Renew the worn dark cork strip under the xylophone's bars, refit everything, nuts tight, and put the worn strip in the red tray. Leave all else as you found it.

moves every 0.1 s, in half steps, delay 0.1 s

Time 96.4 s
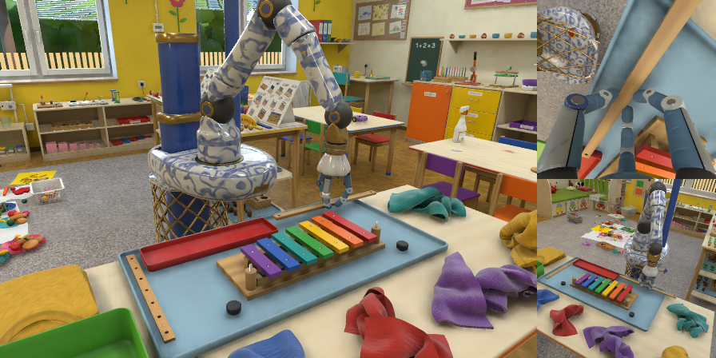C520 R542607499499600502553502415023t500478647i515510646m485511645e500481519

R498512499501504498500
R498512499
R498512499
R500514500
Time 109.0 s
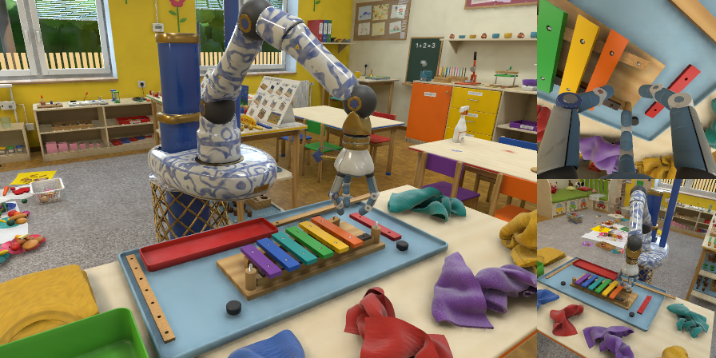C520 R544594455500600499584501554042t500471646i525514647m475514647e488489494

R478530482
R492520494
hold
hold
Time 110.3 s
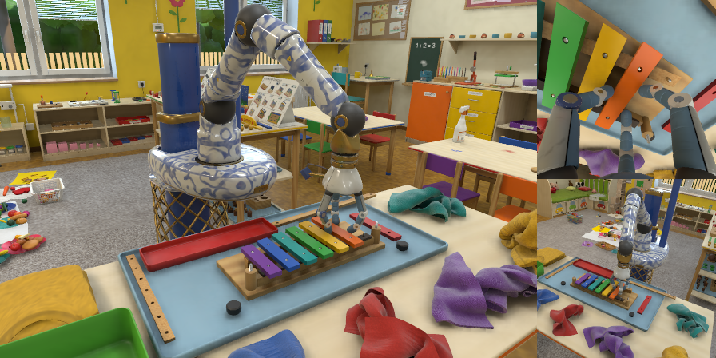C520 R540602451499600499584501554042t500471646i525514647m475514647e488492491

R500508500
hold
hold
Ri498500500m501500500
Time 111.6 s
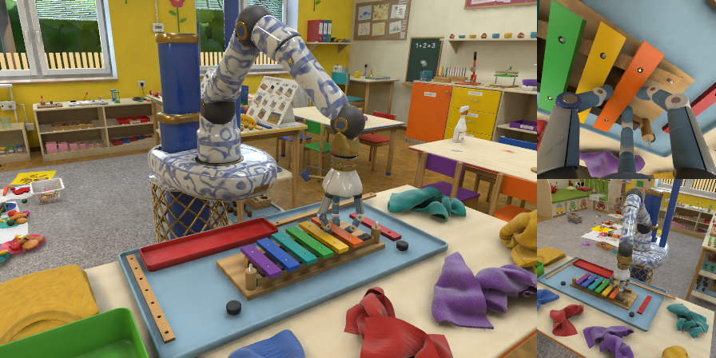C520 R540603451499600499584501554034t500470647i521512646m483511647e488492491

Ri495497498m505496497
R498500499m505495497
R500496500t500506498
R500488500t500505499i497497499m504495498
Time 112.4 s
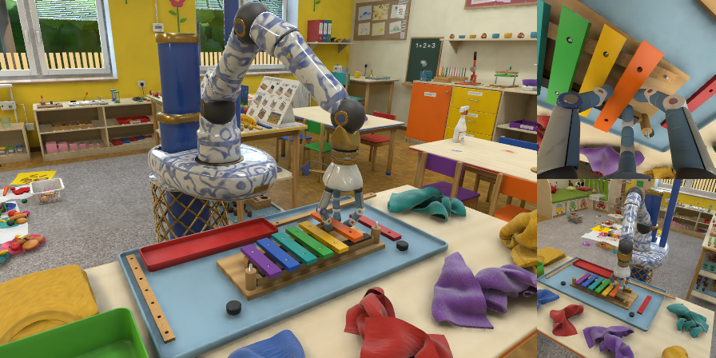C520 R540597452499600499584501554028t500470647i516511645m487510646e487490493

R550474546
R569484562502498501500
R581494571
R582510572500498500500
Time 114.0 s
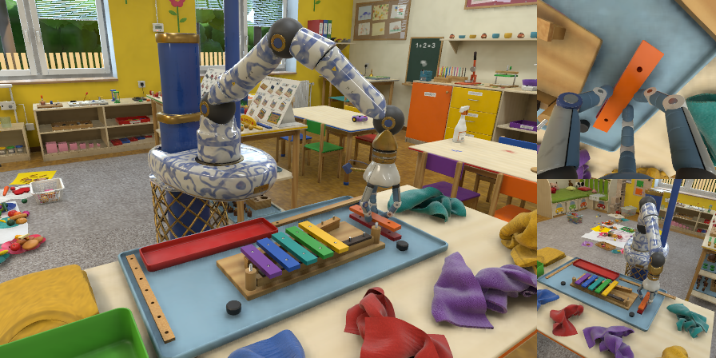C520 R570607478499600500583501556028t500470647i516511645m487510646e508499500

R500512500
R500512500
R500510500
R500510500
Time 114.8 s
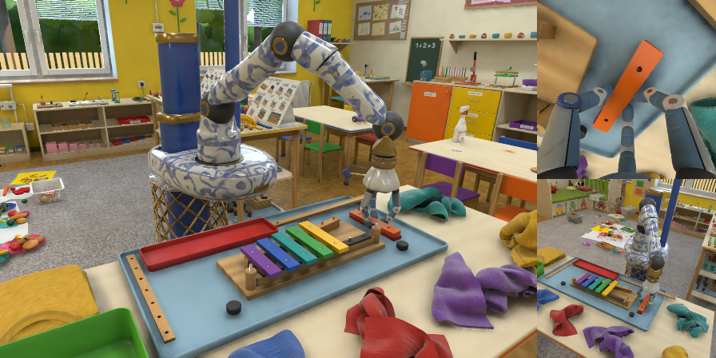C520 R570610478499600500583501556028t500470647i516510645m487510646e509501499

hold
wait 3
Rt500504499i500499500m502497499
Rt500501500m501499500
R502500501t500499500i501500500m499500500
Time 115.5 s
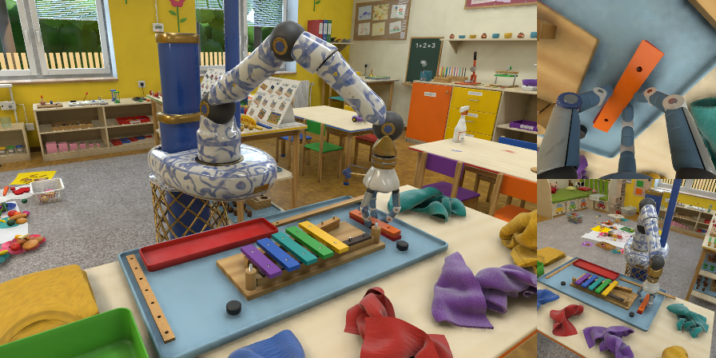C520 R570610478499600500583501556028t500470647i516510645m487510646e509501499

Rt500499500i501501500m499501500
R501494503t500498500i502501500m498501500
R499488502t500498500i503502500m497501500
R500482500t500497500m497501500
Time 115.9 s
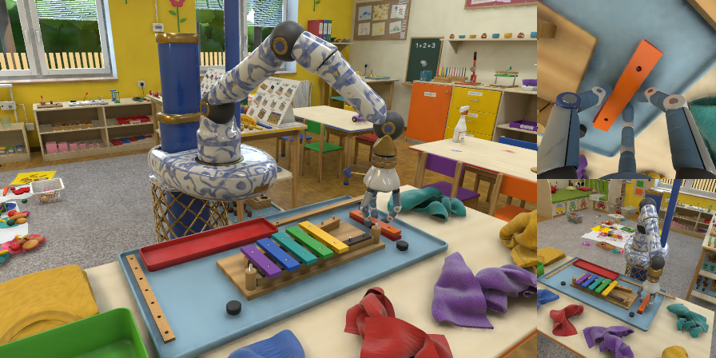C520 R570609478499600500583501556032t500467648i517511645m486511646e508500500

R499476497t500500499i505502501m493503500
R496462495t500503499i505502501m492503500
R488448489t500505499i505502501m493502500
R464444470m495501501
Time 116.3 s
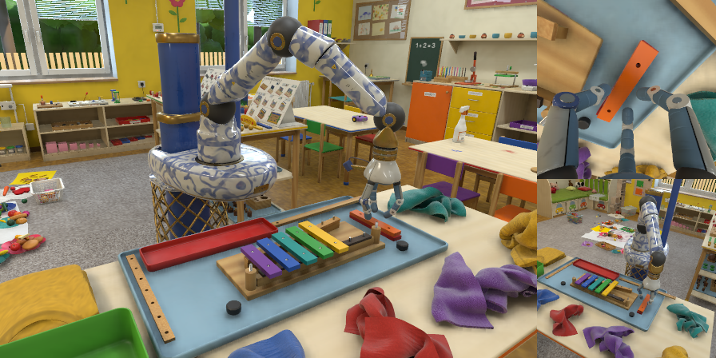C520 R570602478499600500583501556040t500468647i522514646m479514646e505495501

R439448448
R417466430500502500500
R406486420
R402498416
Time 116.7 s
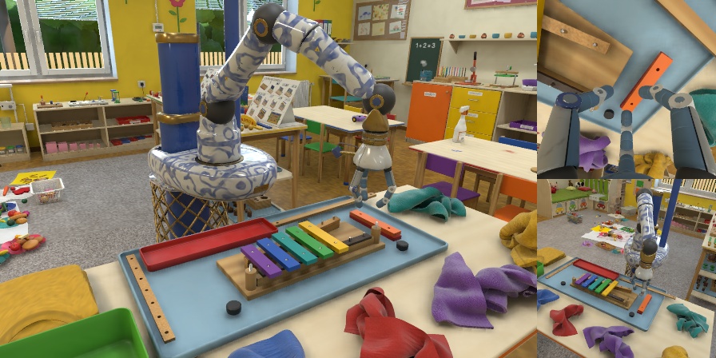C520 R556592466500600500583500556042t500471646i524514646m475514647e493489498

R403504417499502502500i501500501
R412512426
R426518437
R449528456
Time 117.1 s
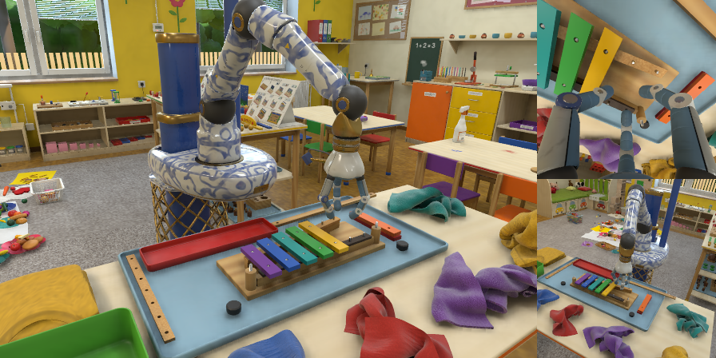C520 R536593449500600499584501555042t500471646i525515647m475514647e483488492

R470532476
R487522491
hold
hold
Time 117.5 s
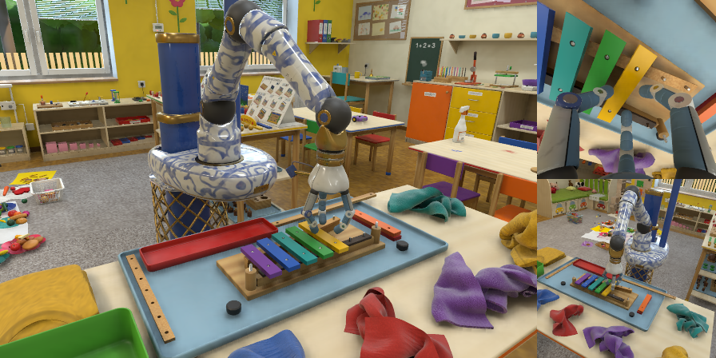C520 R530598444499600499584501555042t500471646i525515647m475514647e482490490

hold
R502504501
R502510501
R502512501
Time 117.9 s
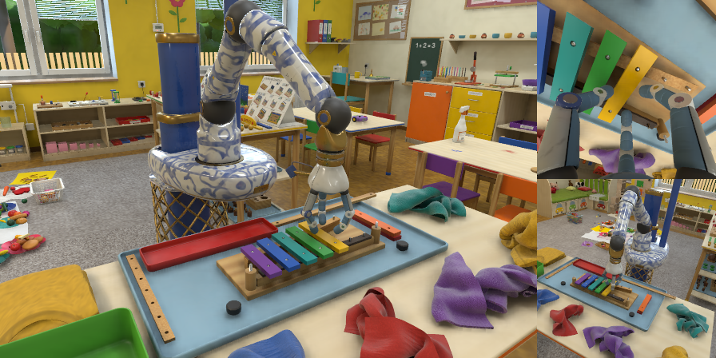C520 R531598444499600499584501555042t500471646i525515647m475514647e483490490

R502514501502502501500
R502514501
R500514500
R499512502
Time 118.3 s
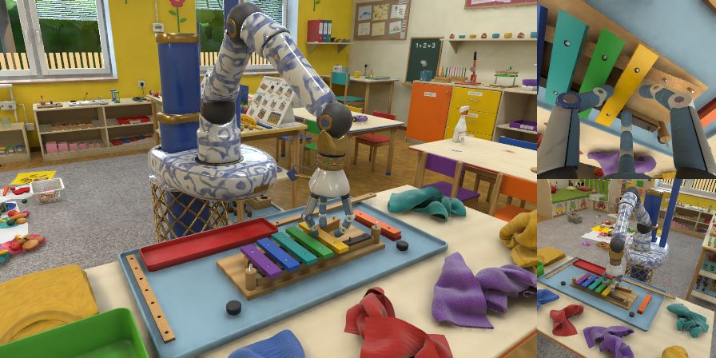C520 R531601444499600500584501554042t500471646i525515647m475514647e483492489

R499512502
R500510500
hold
hold
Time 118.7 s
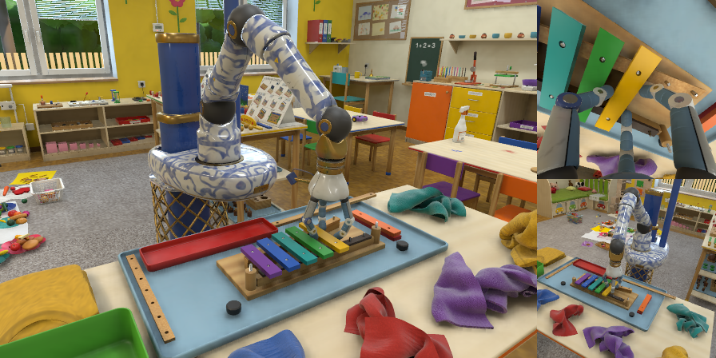C520 R531603445499600500584501554042t500471646i525515647m475514647e484492488

Ri499499500m501499500
Rt500505500i495497500m505497500
hold
Rt500499500i495497500m505497500
Ri500499499m505496499
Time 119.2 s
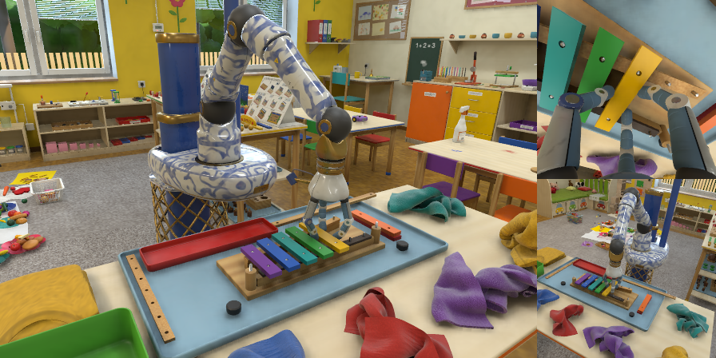C520 R531603444499600500584501554037t500472647i522513647m479513647e484492488

Rm506496499
Rt500502499i498498499m501499499
Rt500506498i493496498m504497498
Rt500507498
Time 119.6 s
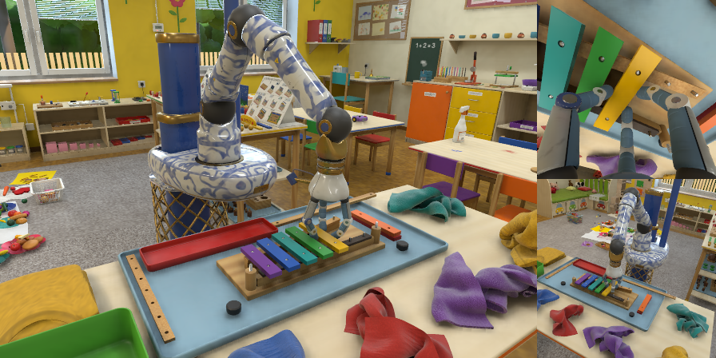C520 R531603445499600500584501554034t500470646i520512646m482511647e484492488

R500500500m504496498
R500496500t500505499i498497499
R500488500i497496499m504496498
R500480500
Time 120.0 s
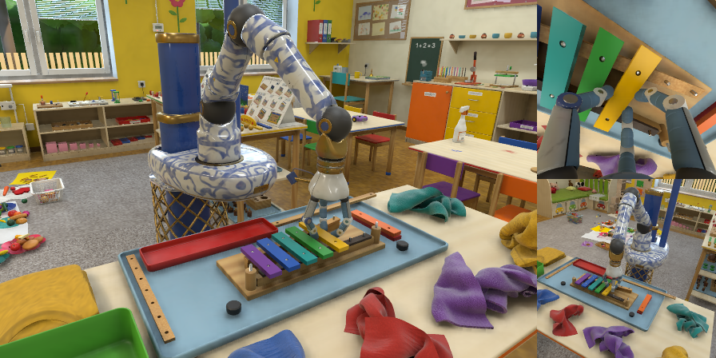C520 R531601445499600500584501554030t500471647i517511646m484511646e483492489

R508472506
R519464516
R541466534m501497499
R564474555500498500500
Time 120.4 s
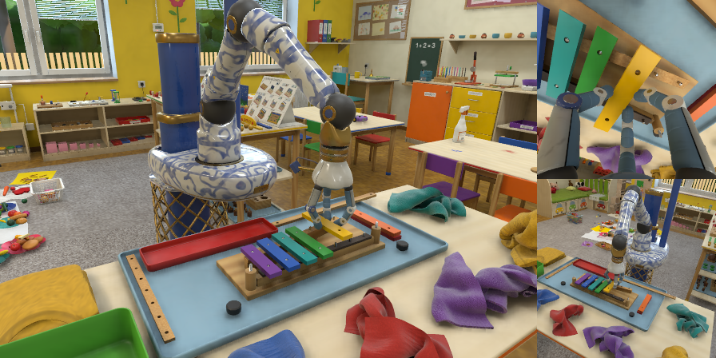C520 R535594448499600500584501554029t500471647i516511646m484511646e484489492

R584488572
R592496579500498500500
R597504583
R597510583
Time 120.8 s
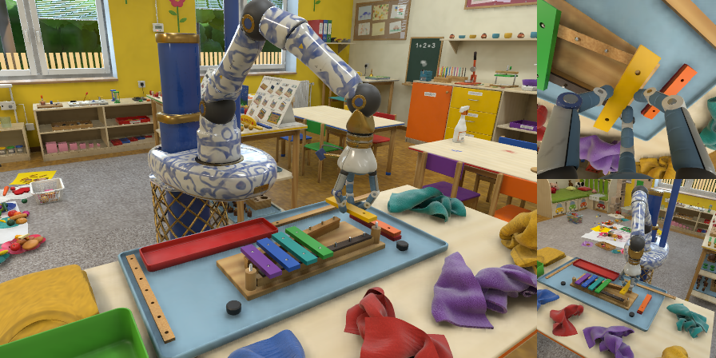C520 R554592465499600499583501555029t500471647i516511646m484511646e494489498

R586526573501498498500
R567546557
R542554537
R522550518t500506498i499496498m500496499
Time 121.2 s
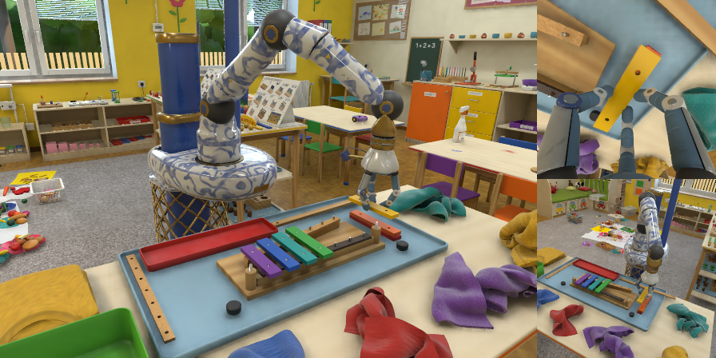C520 R569600477499600500583501556029t500471647i516511646m484511646e505495501

R506534505
R500516500500498500500
R498504499
hold
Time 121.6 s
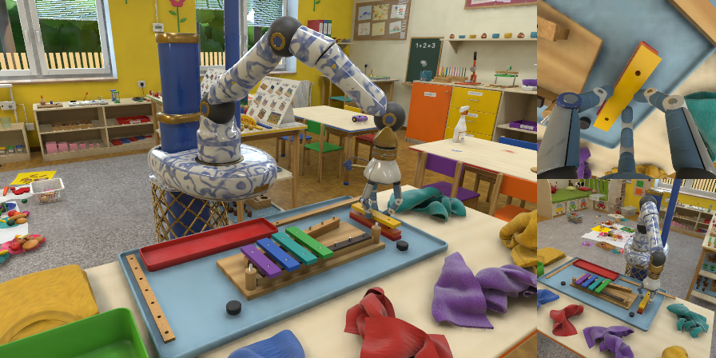C520 R570604478499600500582501557029t500471647i516511645m484510646e507498500

hold
R500504500i500496499
R499510502
R499512502
R499512502
R500512500
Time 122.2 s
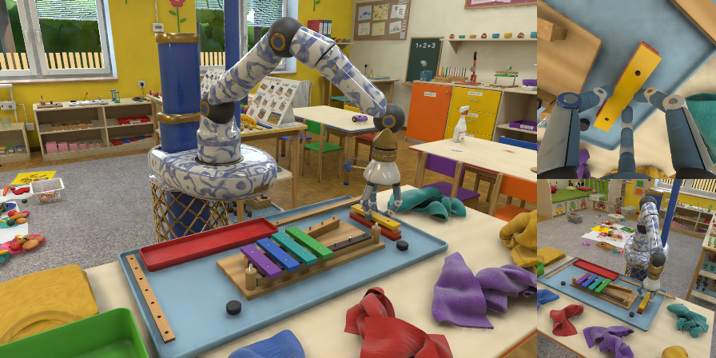C520 R570606478499600500582501557030t500470647i516511645m484510646e508498500

R500512500
R500510500
R498510499
R498510499
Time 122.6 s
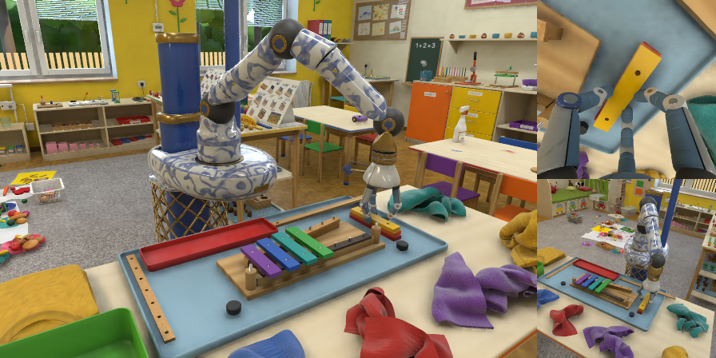C520 R570608478499600500582501557030t500471647i516511645m484511646e508499500

R500502500
hold
Ri501496500m500497500
hold
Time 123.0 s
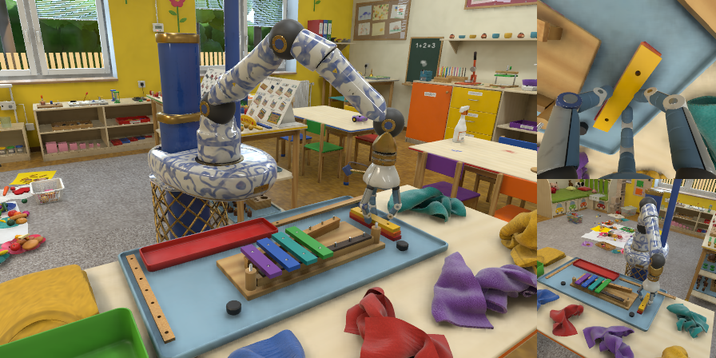C520 R570608478499600500582501557029t500471647i516511645m484511645e508499500

hold
Ri497497499m503497498
Rt500505499i497498499m502497499
Rt500502500i499499500m501499500
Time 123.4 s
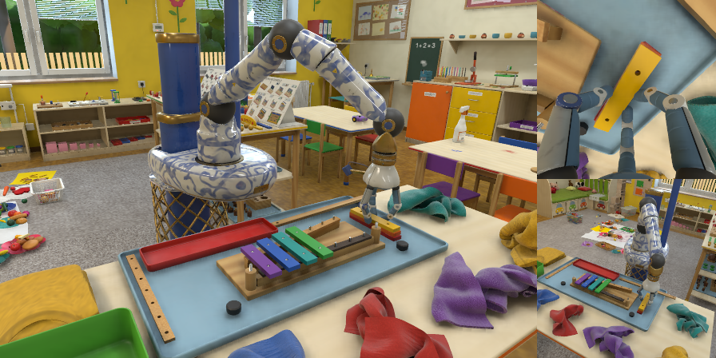C520 R570608478499600500582501557029t500471647i516511645m485511645e508499500

R502502501t500499500i501500500m499500500
R502500501i502500500m498500500
R502500501t500498500i503501500m498501500
R502496501t500498500i503501500m497501500
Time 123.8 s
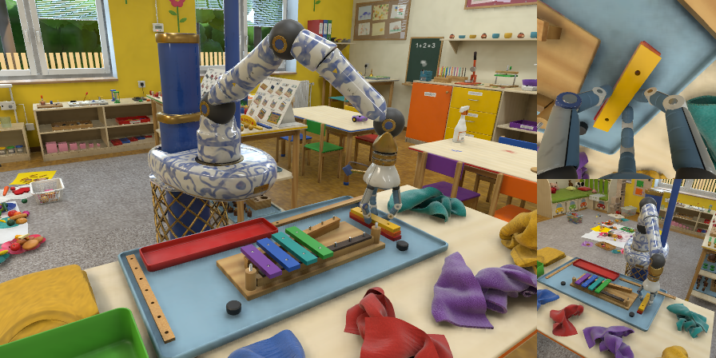C520 R570608478499600500582501557032t500469647i517511645m483511646e508499500

R500492500i503501500
R500484500m498501500
R499478502i505502500m495502500
R495466497t500502500i505502501m494503501
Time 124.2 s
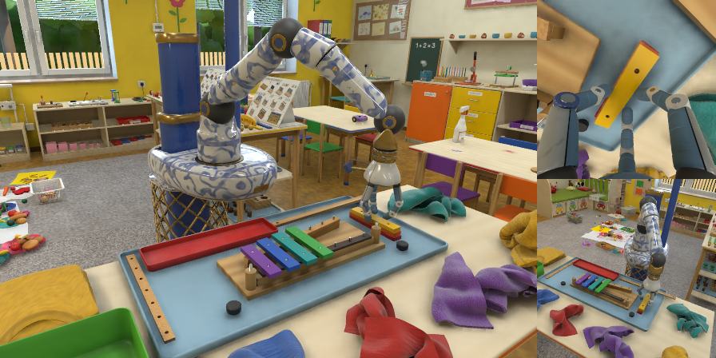C520 R570605479499600500582501557037t500467647i520513645m481513646e507498501

R488456492t500503500m494502501
R471452474i503501501
R447456455500502500500
R425470437
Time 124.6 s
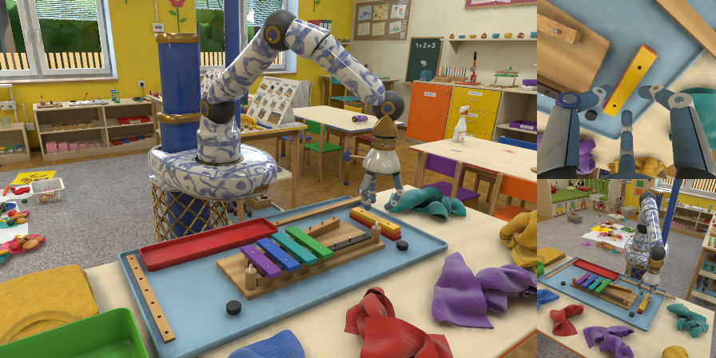C520 R566595475499600500583501556043t500470647i525514646m475515647e500491501

R411486427
R408498421
R406502420500502500500
R406502420
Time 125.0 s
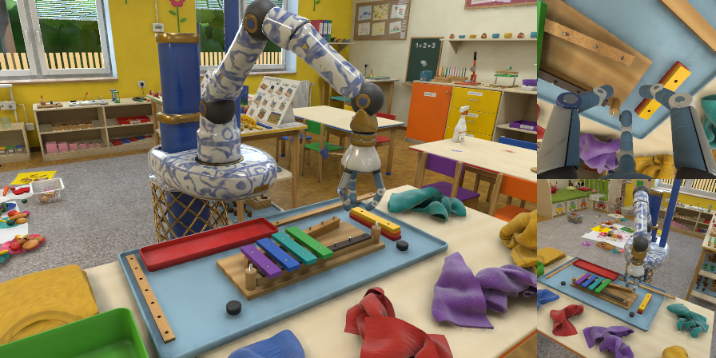C520 R547592459500600500583501556043t500470647i525515646m475515647e488488496

R405502422
R413510428
R425518437499502502500
R447524455
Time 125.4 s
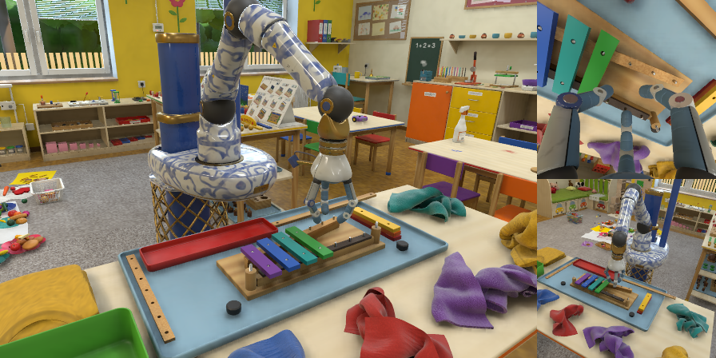C520 R528593443500600500583500555043t500470647i525515646m475515647e479488490

R468530475
R486524488
hold
hold
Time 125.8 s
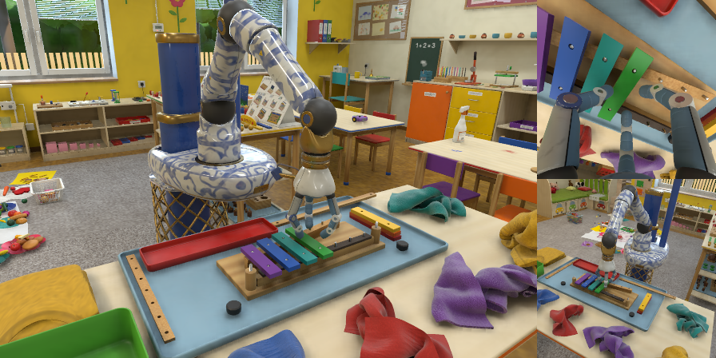C520 R522598438499600500584501554043t500470647i525515646m475515647e478490488

hold
hold
R502506501
R502510501
R502514501
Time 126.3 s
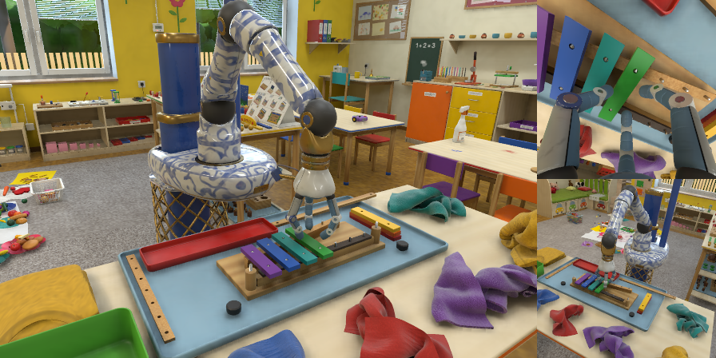C520 R522598438499600499584501554043t500470647i525515646m475515647e478491488

R501514503
R499514502
R500512500
R500512500
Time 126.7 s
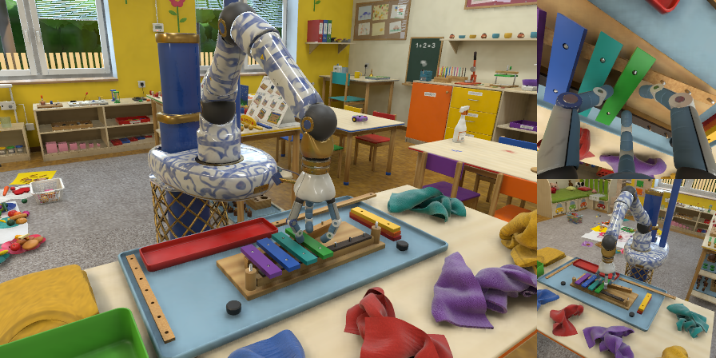C520 R522601438499600500584501554043t500470647i525515646m475515647e479492487

R500512500
R500510500
hold
hold
